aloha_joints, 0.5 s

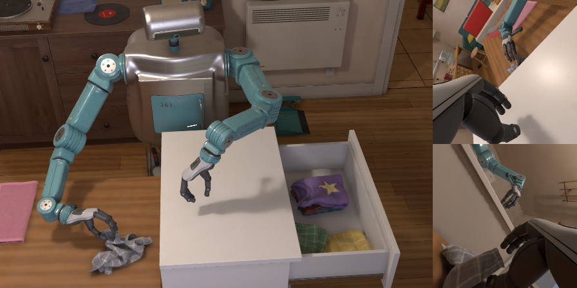R joints 52 34 -34 41 140 -73 -114, 615 -241 88, 40 67 -62, 13 63 77, 52, tips 15 13 124, 21 80 125, 4 81 125. L joints 103 17 -76 60 94 -74 -42, 640 70 273, 18 17 -97, -17 98 14, 30, tips 15 -24 125, 21 -70 125, 4 -69 125. Torso joints 241. Base. Camera 1961 87 1600, -76 2 -65, 5 100 -2
[1.790, 0.302, -1.324, 1.056, 1.641, -1.293, -0.736, 0.32, 0.015, -0.024, 0.125, 0.021, -0.070, 0.125, 0.004, -0.069, 0.125, 0.916, 0.587, -0.598, 0.722, 2.447, -1.274, -1.995, 0.54, 0.015, 0.013, 0.124, 0.021, 0.080, 0.125, 0.004, 0.081, 0.125, 0.241, 0.000, 0.000, 0.000]

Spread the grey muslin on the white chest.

[1.790, 0.303, -1.324, 1.057, 1.641, -1.293, -0.735, 0.32, 0.015, -0.023, 0.124, 0.021, -0.070, 0.125, 0.004, -0.069, 0.125, 0.884, 0.623, -0.601, 0.795, 2.445, -1.302, -1.941, 0.54, 0.015, 0.013, 0.124, 0.021, 0.080, 0.125, 0.004, 0.081, 0.125, 0.241, 0.000, 0.000, 0.000]
